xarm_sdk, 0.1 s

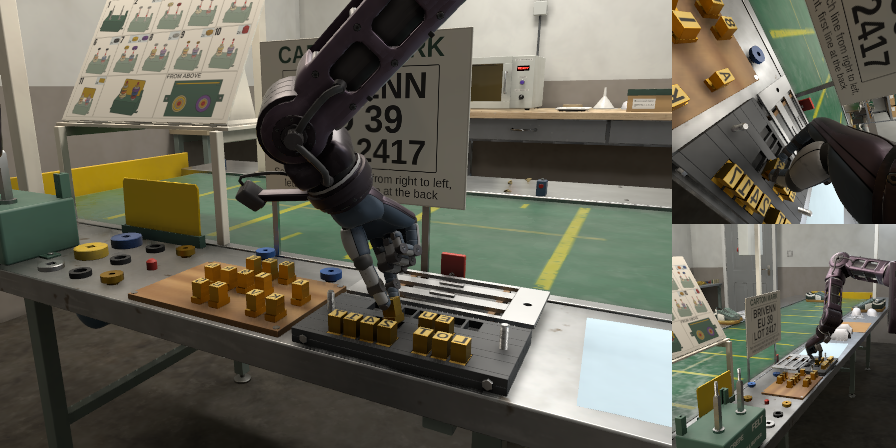R 418 -165 39, -12 -36 -92, 99 -3 -11, 4, tips 13 28 105, 13 52 106, 6 38 55, -8 34 49, -18 34 45. Base. Camera -54 -371 242, 84 48 -24, 49 -87 -1
arm.set_servo_cartesian([417.5, -164.7, 38.6, -172.9, 21.4, 90.7])
arm.set_gripper_position(45)
arm.move_thumb(12.6, 27.9, 105.0)
arm.move_index(12.8, 51.9, 105.9)
arm.move_middle(5.7, 37.6, 55.2)
arm.move_ring(-8.4, 34.5, 49.3)
arm.move_little(-18.3, 34.3, 44.6)
base.move(0.0, 0.0, 0.0)

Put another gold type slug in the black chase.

arm.set_servo_cartesian([418.7, -164.2, 36.7, -174.1, 18.9, 90.3])
arm.set_gripper_position(0)
arm.move_thumb(13.5, 36.8, 102.3)
arm.move_index(14.1, 42.5, 103.0)
arm.move_middle(5.7, 37.6, 55.1)
arm.move_ring(-8.5, 34.1, 49.5)
arm.move_little(-18.0, 34.4, 44.7)
